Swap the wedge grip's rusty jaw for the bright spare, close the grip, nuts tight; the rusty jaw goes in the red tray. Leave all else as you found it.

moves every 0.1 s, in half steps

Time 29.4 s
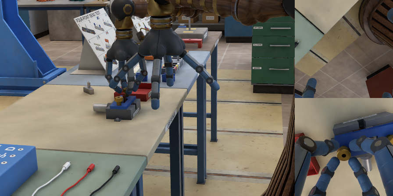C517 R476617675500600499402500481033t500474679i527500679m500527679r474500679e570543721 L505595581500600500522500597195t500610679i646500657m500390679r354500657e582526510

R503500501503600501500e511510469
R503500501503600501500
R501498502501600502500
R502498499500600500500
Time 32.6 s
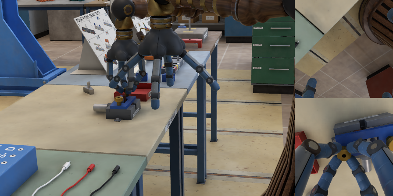C517 R476617675500600501409500459021t500480679i520501679m500521679r480500679e569543722 L505595581500600500522500597195t500610679i646500657m500390679r354500657e582526510

R503498501500394500500
R503498501498396501500
R502496499499396498500e459464552
R502498499499394498500
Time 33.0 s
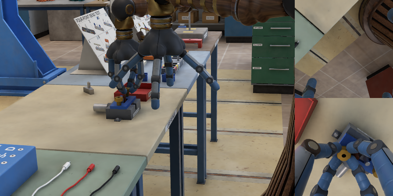C517 R476617675500600501466501406021t500480679i520500679m500520679r480500679e562537733 L505595581500600500522500597195t500610679i646500657m500390679r354500657e582526510

R503498501499394498500
R503496501497394499500
R503498501497394499500
R503498501500394500500e448448539
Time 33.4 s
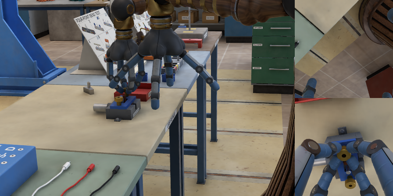C517 R476617675500600500536500407021t500480679i520500679m500520679r480500679e553528743 L505595581500600500522500597195t500610679i646500657m500390679r354500657e582526510

R503498501500394500500
R503498501499394498500
R503498501499396498500
R503498501497396499500
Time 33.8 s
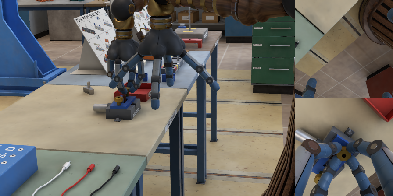C517 R476617675500600501596500471021t500480679i520500679m500520679r480500679e542516749 L505595581500600500522500597195t500610679i646500657m500390679r354500657e582526510

R503498501497394499500
R503498501500394500500
R503498501500418500500
R503498501499462498500
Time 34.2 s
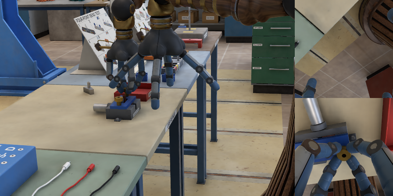C517 R476617675500600500593500537021t500480679i520500679m500520679r480500679e533506752 L505595581500600500522500597195t500610679i646500657m500390679r354500657e582526510

hold
hold
Rt500509495i487499493m500488493r513499493
R503500501500506500500t500503499i495500498m500496498r505500498
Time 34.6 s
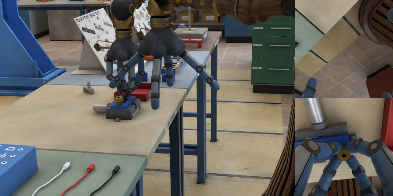C517 R476617675500600500593500537021t500480679i521500679m500521679r480500679e532505752 L505595581500600500522500597195t500610679i646500657m500390679r354500657e582526510

R503500501500516500500t500499500i501500500m500501500r499500500
R503500501500528500500t500499500i501500500m500501500
R503500501500558500500t500498500i501501500m499502500r498499500
R503500503501586502500t500498500i502501500m499502500r497500500
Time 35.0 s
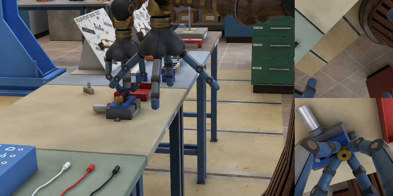C517 R476617675501600500600499504026t500477680i523500680m500523679r478500679e535509751 L505595581500600500522500597195t500610679i646500657m500390679r354500657e582526510

R503500501501598502500t500494499i505500499m499505499r494500499
R503498501500600500500m500505500e538544483
R503498501500600500500t500497499m500502500r497499500
R503500501501600502500i501500500
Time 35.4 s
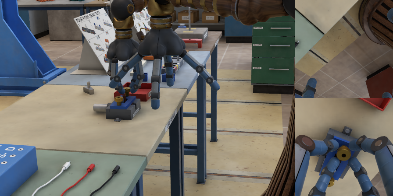C517 R476617675501600500575499433035t500472679i527500679m500527679r473500679e545519748 L505595581500600500522500597195t500610679i646500657m500390679r354500657e582526510

R503500501501600502500t500501500
R503498501502600499500
R503500501502600499500
R502500499501600502500
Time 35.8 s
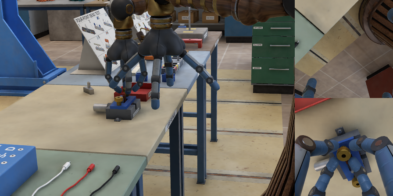C517 R476617675501600500507499400033t500473679i527500679m500526679r473500679e555530741 L505595581500600500522500597195t500610679i646500657m500390679r354500657e582526510

R502500499501600502500e534536459
R503500501503598501500
R503500501502598499500
R502500499500600500500
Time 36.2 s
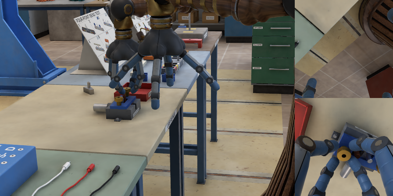C517 R476617675501600500444500417033t500473679i527500679m500526679r473500679e563538731 L505595581500600500522500597195t500610679i646500657m500390679r354500657e582526510

R503498501501600502500
R503498501503600501500e524522458
R502498499503600501500
R503500501501600502500
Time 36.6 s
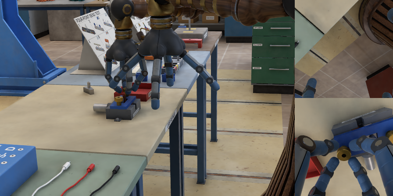C517 R476617675501600500402501480033t500473679i527500679m500526679r473500679e569543721 L505595581500600500522500597195t500610679i646500657m500390679r354500657e582526510

R503500501501600502500e514510468
R503500501500600500500
R503498501500600500500
R503498501501598502500
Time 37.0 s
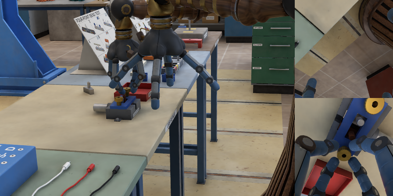C517 R476617675501600499421501561033t500473679i527500679m500526679r473500679e572545714 L505595581500600500522500597195t500610679i646500657m500390679r354500657e582526510

R503498501501598502500
R503500501501592502500e501502489
R503500501500558500500
R501498504500520500500
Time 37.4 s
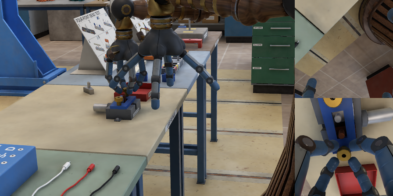C517 R476617675500600500464500593033t500473679i527500679m500526679r473500679e574546711 L505595581500600500522500597195t500610679i646500657m500390679r354500657e582526510

R503498501
hold
Rt500502500i497500500m500498500r503500500
Rt500504500i495500500m500496500r505500500
R503498501500496500500t500504500i495500500m500496500r505500500
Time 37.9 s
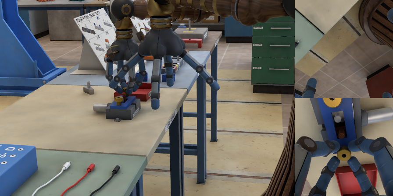C517 R476617675500600500464500593030t500475679i525500679m500525679r475500679e574546711 L505595581500600500522500597195t500610679i646500657m500390679r354500657e582526510

R503498501500494500500t500504500i495500500m500495500r506500500
R503500501500490500500t500504500i495500500m500495500r506500500
R503500501500474500500t500502500i499500500m500498500r506500500
R503500501500454500500t500502498i495500497m500496497r505500497
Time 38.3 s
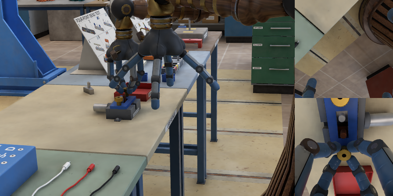C517 R476617675500600500454500589023t500479679i522500680m500522680r479500680e574546711 L505595581500600500522500597195t500610679i646500657m500390679r354500657e582526510

R503500501500428500500t500506496i488500493m500489494r511501493
R503500501500410500500t500511494i483500490m500484491r516501490
R501498502498404501500i483499491
R503496501498402501500r516500491e485490530
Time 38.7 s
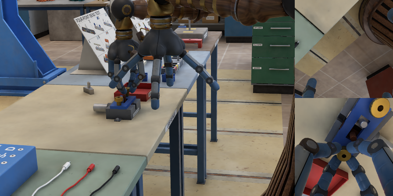C517 R476618675500600500407500536021t500480678i521500678m500520678r480500679e573545714 L505595581500600500522500597195t500610679i646500657m500390679r354500657e582526510

R503496501500402500500t500509495m501485492
R503498501500402500500
R503496501500402500500e478484539
R503496501500402500500
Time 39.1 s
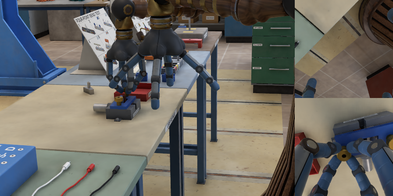C517 R476617675500600500407500463021t500480678i521500678m500520678r480500679e569543722 L505595581500600500522500597195t500610679i646500657m500390679r354500657e582526510

R503496501499404498500
R503496501497404499500e466474548
R503496501498402501500
R503496501500402500500
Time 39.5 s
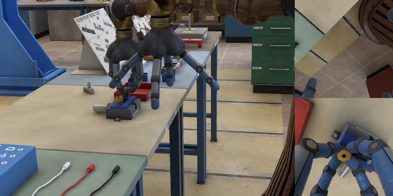C517 R476617675500600500457500410021t500480678i520500678m500520678r480500679e563538732 L505595581500600500522500597195t500610679i646500657m500390679r354500657e582526510

R503496501499404498500
R503496501499404498500
R503496501498402501500e454456543
R503496501498402501500
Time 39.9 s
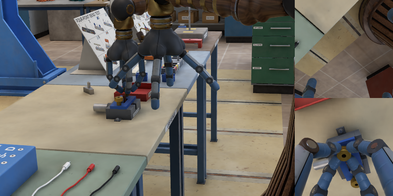C517 R476617675500600500521500402021t500479678i521500678m500520678r480499679e555529741 L505595581500600500522500597195t500610679i646500657m500390679r354500657e582526510

R503494501499402498500
R503494501499402498500
R503496501498404501500
R503496501498404501500
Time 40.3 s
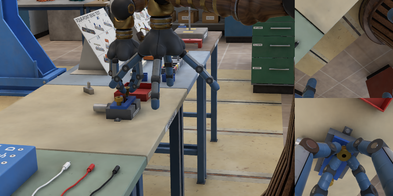C517 R476617675500600500582500443021t500480678i521499679m501520678r480500678e545519748 L505595581500600500522500597195t500610679i646500657m500390679r354500657e582526510

R501496502500402500500i484502491m499486492
R501496502499402498500
R503496501499404498500
R503496503498410501500
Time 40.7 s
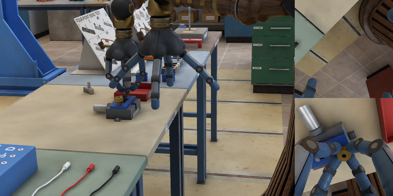C517 R476617675500600501598500522021t500480678i521500678m500520678r480500679e535509751 L505595581500600500522500597195t500610679i646500657m500390679r354500657e582526510

R503496501498444501500
hold
hold
hold
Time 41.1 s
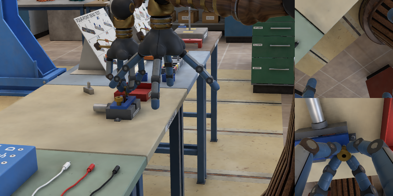C517 R476616675500600500593500538021t500480678i521500678m500520678r480500679e533505752 L505595581500600500522500597195t500610679i646500657m500390679r354500657e582526510

R503482501500500500500
R499466503500506500500
R489466510500534500500
R479478518500566500500
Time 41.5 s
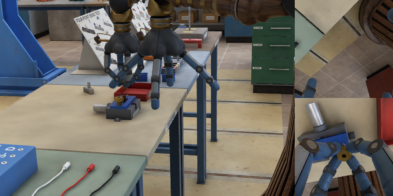C517 R474611676500600500598500520021t500480678i521500678m500520678r480500679e534505754 L505595581500600500522500597195t500610679i646500657m500390679r354500657e582526510

R467490522500588500500e516526490
R460498526500596500500
R458504527500598500500
R459506529500600500500
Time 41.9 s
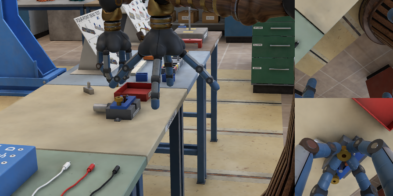C517 R465611682501600499586499450021t500480678i521500678m500520678r480500679e538511751 L505595581500600500522500597195t500610679i646500657m500390679r354500657e582526510

R458508527501600502500
R460510526503600501500
R462514526503600501500e501522466
R464520525501598502500e499518466
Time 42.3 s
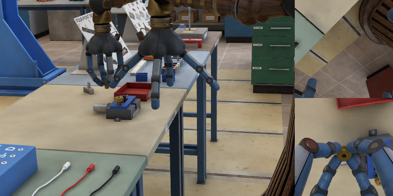C517 R457613687501600500536499407021t500480678i521500678m500520678r480500679e540518744 L505595581500600500522500597195t500610679i646500657m500390679r354500657e582526510

R467526522501598502500e500520462
R472534518503600501500m499486493r516499491e500520456
R479538513503598501500e500520456
R487542511501592504500e501518460
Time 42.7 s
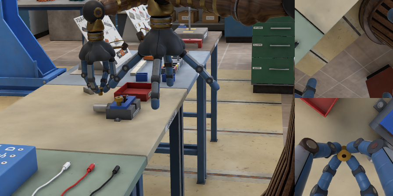C517 R450621691502600500462500408021t500480678i521500678m500520678r480500679e540522735 L505595581500600500522500597195t500610679i646500657m500390679r354500657e582526510

R496544506501570504500e501514466
R501540502501544502500e499510471
R502530499501520502500e495506480
R501518502
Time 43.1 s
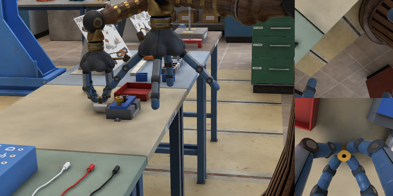C517 R449630691501600500430500428021t500480678i521500678m500520678r480500679e540525729 L505595581500600500522500597195t500610679i646500657m500390679r354500657e582526510

R501508502
hold
R503500501
hold
Rt500507497i488501494m500489495r512499494
R503500501500500500500t500502499i496500498m500496498r504500498
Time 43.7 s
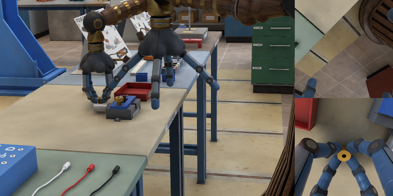C517 R449631691500600500430500428021t500479678i521500678m500520678r480499679e540525729 L505595581500600500522500597195t500610679i646500657m500390679r354500657e582526510

R503500501500502500500t500499500i501500500m500501500r499500500
Rt500499500i501500500m500501500r499500500
R503500501500502500500t500498500i501500500m500502500r498500500
R503498501500504500500i502500500m500502500r498500500
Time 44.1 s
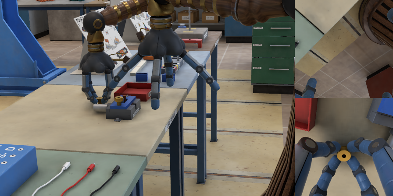C517 R449631691501600500429500430026t500477678i523500679m500522678r478499679e540525729 L505595581500600500522500597195t500610679i646500657m500390679r354500657e582526510

R503496501t500494500i506500500m500506500r493500500
R503482501t500490500i511500500m500510500r489500500
R503464501500504500500i509500500m500509500
R504454499499520503500
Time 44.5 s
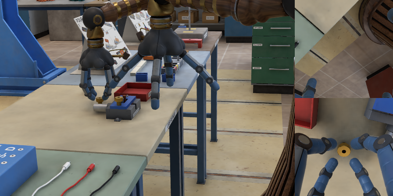C517 R449626691500600500426500433044t500467678i532500679m500531678r468499679e541525730 L505595581500600500522500597195t500610679i646500657m500390679r354500657e582526510

R507452496500540500500
R512450485500564500500m500502501
R514448474500582500500e516516486
R521454463500590500500e516518478
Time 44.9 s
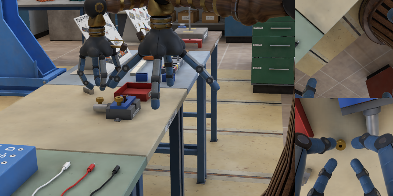C517 R451615687499600500402499478047t500467678i534500679m500534679r467499679e545529730 L505595581500600500522500597195t500610679i646500657m500390679r354500657e582526510

R525464456499590498500e517520469
R529474450499590498500t500499501e518524460
R530478445500592500500e521524455
R532484445500592500500e521522455
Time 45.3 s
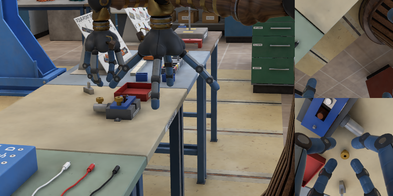C517 R457609676500600499411500546048t500466679i534500679m500534679r467499679e551534722 L505595581500600500522500597195t500610679i646500657m500390679r354500657e582526510

R532488445500590500500e519520456
R532492445502590499500e517518456
R532494445502590499500e515516457
R530496445500588500500e517514458
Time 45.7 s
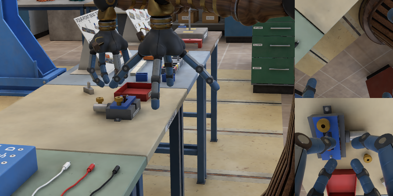C517 R462608665500600500453500588048t500466679i534500679m500534679r467499679e555538713 L505595581500600500522500597195t500610679i646500657m500390679r354500657e582526510

R530498445500588500500e516512461
R531500447501584502500e516510465
R525500456501572502500
R521504468500558500500
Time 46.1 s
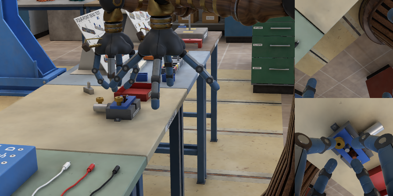C517 R469608653500600500519500598048t500466679i534500679m500534679r467499679e559541705 L505595581500600500522500597195t500610679i646500657m500390679r354500657e582526510

R513508483500540500500
R508508493498522501500
R504504499498510501500
hold
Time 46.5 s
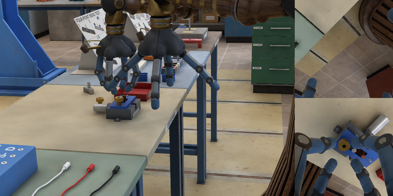C517 R470609651500600500534500594048t500466679i534500679m500534679r467499679e561542702 L505595581500600500522500597195t500610679i646500657m500390679r354500657e582526510

hold
R503508501t500502500i499500500m500498500r501501500
R503520501t500506500i495500500m500494500r505501500
R503528501r505500500
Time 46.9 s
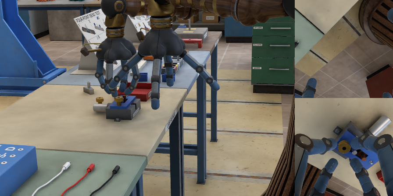C517 R470613651500600500534500594041t500470679i531500679m500531679r469500679e561542702 L505595581500600500522500597195t500610679i646500657m500390679r354500657e582526510

R503530501t500506500i495500500m500494500r505500500
R503524501t500506500i495500500m500494500r505500500
R503514501t500506500i495500500m500494500r505500500
R503506501t500506500i495500500m500494500r506500500
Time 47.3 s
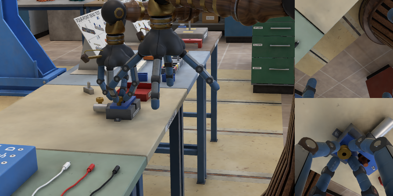C517 R470617651500600500534500594028t500476679i526500679m500524679r474500679e561542702 L505595581500600500522500597195t500610679i646500657m500390679r354500657e582526510

Rt500506500i495500500m500494500r506500500
R503498501501498502500t500501499i495500499m500498499r506500499
R503498501501496502500i499500500r506500500
R503500501500494500500t500508496i492500496m500489495r508500496
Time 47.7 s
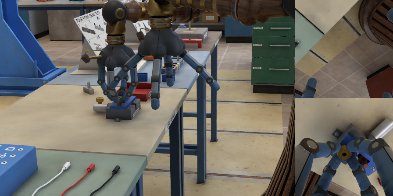C517 R470617651500600500533500594025t500478679i523500680m500523680r479500680e561542702 L505595581500600500522500597195t500610679i646500657m500390679r354500657e582526510

R501498502500490500500t500514494i485500492m500482491r515500491
R501498502500474500500i484500491m500482491
R501498504500452500500i485500492
R501498504500428500500t500513494i483500491m501481490r516500491e487494517
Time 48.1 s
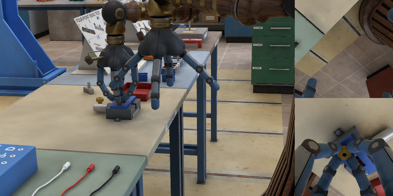C517 R470618651500600500505500600021t500480679i522500679m500521679r480500679e560542702 L505595581500600500522500597195t500610679i646500657m500390679r354500657e582526510

R501498504500410500500t500515492i480500489m501478488r519500489
R501498502500400500500m501477487r520500488
R501498502500398500500t500516491e479488524
R501496502500398500500i480500489
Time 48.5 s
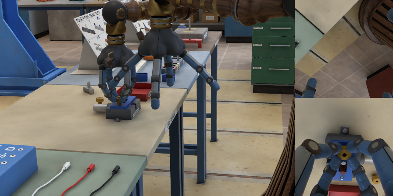C517 R470618651500600500436499577021t500481679i522499678m501521679r480501679e558540707 L505595581500600500522500597195t500610679i646500657m500390679r354500657e582526510

R501496502500398500500
R501496502497398499500e474482528
R500496500497396499500
R500496500500394500500
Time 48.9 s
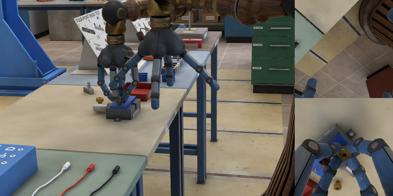C517 R470618651500600500400500509021t500481679i521499678m501521679r480501679e554537713 L505595581500600500522500597195t500610679i646500657m500390679r354500657e582526510

R500496500500394500500e466476531
R502496499500394500500
R502496499500392500500
R502496499499392498500t500515492i480502489m499477487r520498488e460468531
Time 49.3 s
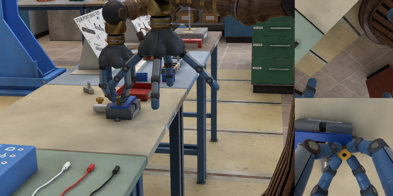C517 R470618651500600500426500433021t500481679i521499678m501521679r480501679e548533719 L505595581500600500522500597195t500610679i646500657m500390679r354500657e582526510

R502496499499394498500
R502496499499394498500e457462528
R502496499497394499500
R504496499497394499500
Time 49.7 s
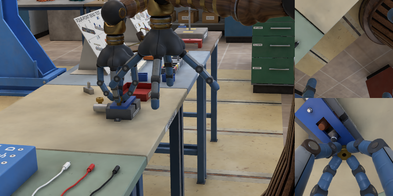C517 R469618651500600500487500401021t500480679i521500678m500521679r480500679e539525726 L505595581500600500522500597195t500610679i646500657m500390679r354500657e582526510

R504496499500394500500e458458519
R504496499500394500500
R504496501499394498500
R504496501499394498500
